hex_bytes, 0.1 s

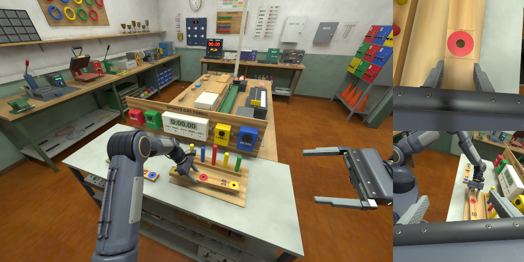R 291 304 235, -89 35 30, 20 -30 93, 110. L -6 671 508, 54 83 -16, -29 0 -96, 50. Base. Camera 734, 0 59 81, 100 0 0

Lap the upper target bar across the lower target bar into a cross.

8067FF80880080080000071986E752881809732A39800800800
